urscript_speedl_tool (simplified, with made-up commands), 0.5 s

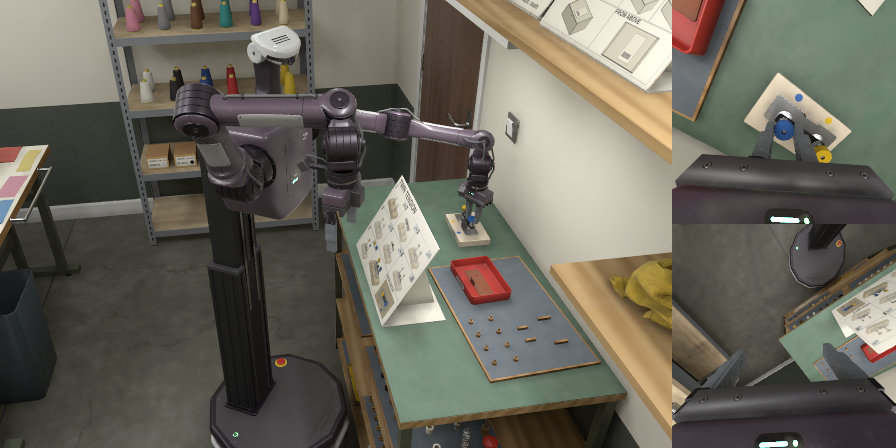R 6 741 1105, 0 100 0, 36 0 93, 110. L 461 1152 1794, -1 100 0, -63 -1 77, 26. Base. Camera 1238, -1 55 84, 100 1 0

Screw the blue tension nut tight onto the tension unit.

right: speedl(in_tool([0.000, 0.000, 0.000, 0.00, 0.00, 0.00]), a=5)
right: rq_move(0)
left: speedl(in_tool([0.002, 0.000, 0.001, 0.00, -0.01, 1.74]), a=5)
left: rq_move(226)
set_base([0.000, 0.000, 0.000])
